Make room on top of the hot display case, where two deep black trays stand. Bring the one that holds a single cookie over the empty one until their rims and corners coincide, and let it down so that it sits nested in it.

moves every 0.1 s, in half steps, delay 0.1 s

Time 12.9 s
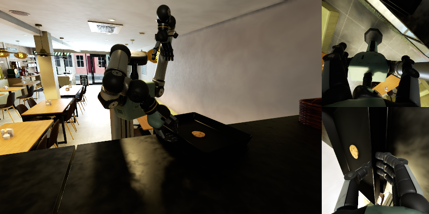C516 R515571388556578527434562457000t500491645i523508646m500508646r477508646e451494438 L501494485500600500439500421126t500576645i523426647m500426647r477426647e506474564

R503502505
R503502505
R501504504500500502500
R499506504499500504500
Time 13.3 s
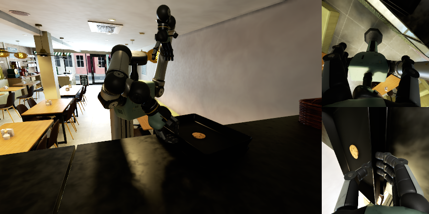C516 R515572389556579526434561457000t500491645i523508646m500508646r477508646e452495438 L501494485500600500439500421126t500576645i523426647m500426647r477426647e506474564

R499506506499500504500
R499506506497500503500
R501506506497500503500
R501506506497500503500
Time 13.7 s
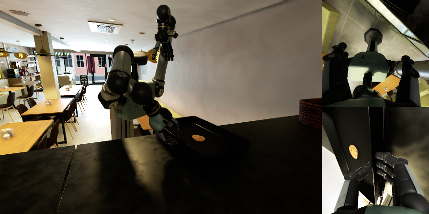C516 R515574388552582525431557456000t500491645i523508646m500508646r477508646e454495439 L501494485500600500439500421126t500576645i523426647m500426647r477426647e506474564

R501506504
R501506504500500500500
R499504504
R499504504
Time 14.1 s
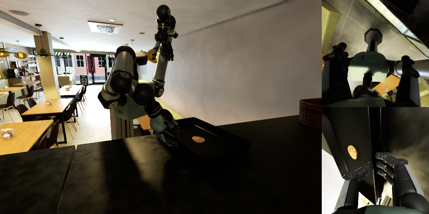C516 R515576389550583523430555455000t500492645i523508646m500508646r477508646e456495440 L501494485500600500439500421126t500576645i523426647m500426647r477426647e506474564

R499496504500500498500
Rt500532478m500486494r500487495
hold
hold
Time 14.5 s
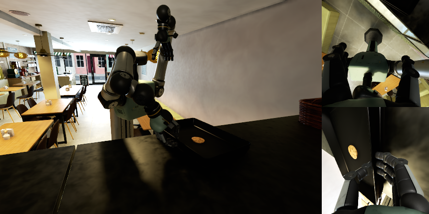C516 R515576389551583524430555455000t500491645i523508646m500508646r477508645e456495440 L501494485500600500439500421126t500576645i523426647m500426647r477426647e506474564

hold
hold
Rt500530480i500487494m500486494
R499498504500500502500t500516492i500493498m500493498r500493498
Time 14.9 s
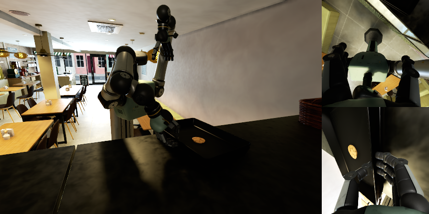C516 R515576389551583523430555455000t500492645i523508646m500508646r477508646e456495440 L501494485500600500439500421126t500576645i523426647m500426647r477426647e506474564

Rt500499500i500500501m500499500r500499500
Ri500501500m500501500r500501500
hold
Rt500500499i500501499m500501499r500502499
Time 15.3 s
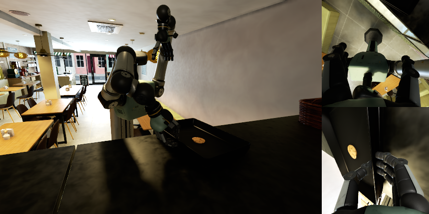C516 R515576389550584523430554455003t500489646i523509646m500509646r477509646e457495441 L501494485500600500439500421126t500576645i523426647m500426647r477426647e506474564

Rt500500499i500502500m500502500r500502500
Rt500495499i500506500m500506500r500507500
Rt500490499i500510500m500510500r500512501
Rt500487500i500512500m500512500r500518501
Rt500487500i500513501m500513501r500522501
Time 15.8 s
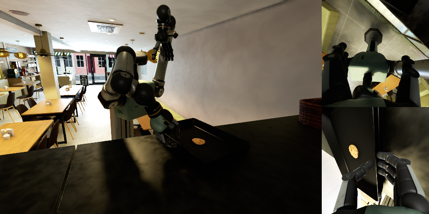C516 R515576389550583523430555455015t500484645i523516646m500516646r477514645e456495440 L501494485500600500439500421126t500576645i523426647m500426647r477426647e506474564

Rt500488501i500512501m500512501r500516501
Ri500508500m500507500r500505500
Rt500495500i500504500m500504500r500499500
hold
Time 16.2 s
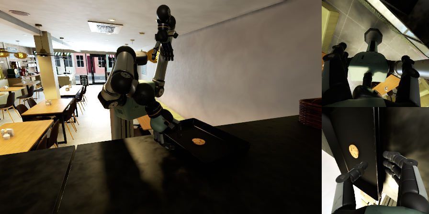C516 R515576388550584523430555455039t500471645i523528646m500528646r477532646e456496440 L501494485500600500439500421126t500576645i523426647m500426647r477426647e506474564

R499496506
hold
R499494504
hold
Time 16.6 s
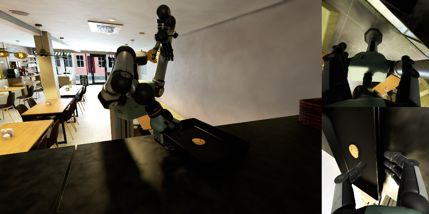C516 R515576389550584523430555455041t500470645i523529646m500529646r477530646e456495441 L501494485500600500439500421126t500576645i523426647m500426647r477426647e506474564

R496490501
R486484497501500496500
R474476490503500495500e462496477
R463470483504500493500e442494468
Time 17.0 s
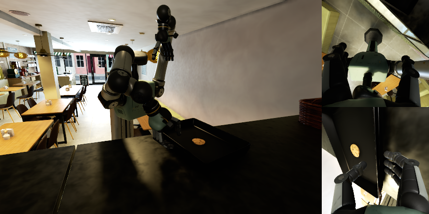C516 R513574388551583524430556455041t500470645i523529646m500529646r477530646e455495440 L502494485500600500439500421126t500576645i523426647m500426647r477426647e506474564

R454468477504500493500e438498465
R449468474504500493500e441504463
R454472477504500493500e440504465
R468480486503500495500e451504474
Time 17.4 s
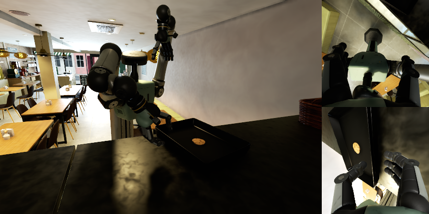C516 R502567381556578527434562457041t500470645i523529646m500529646r477530646e438494432 L501494485500600500439500421126t500576645i523426647m500426647r477426647e506474564

R481486493
hold
hold
hold
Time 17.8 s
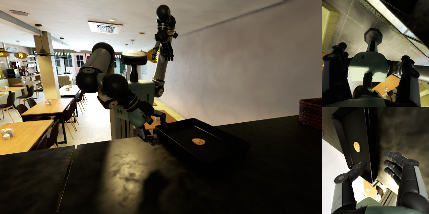C516 R500565380557577528435563458041t500470645i523529646m500529646r477530646e435494431 L501494485500600500439500421126t500576645i523426647m500426647r477426647e506474564

hold
hold
hold
hold
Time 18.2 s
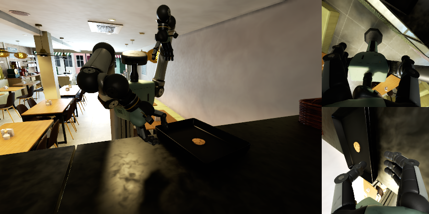C516 R500565380557577528435563458041t500470645i523529646m500529646r477530646e435494431 L501494485500600500439500421126t500576645i523426647m500426647r477426647e506474564

hold
hold
hold
hold
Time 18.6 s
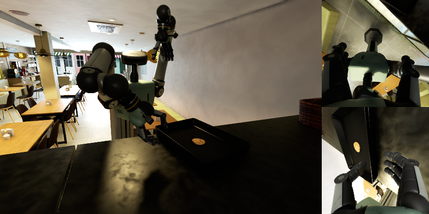C516 R500565380557577528435563458041t500470645i523529646m500529646r477530646e435494431 L501494485500600500439500421126t500576645i523426647m500426647r477426647e506474564

hold
hold
hold
hold
hold
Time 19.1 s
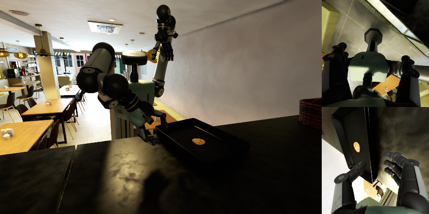C516 R500565380557577528435563458041t500470645i523529646m500529646r477530646e435494431 L501494485500600500439500421126t500576645i523426647m500426647r477426647e506474564

done
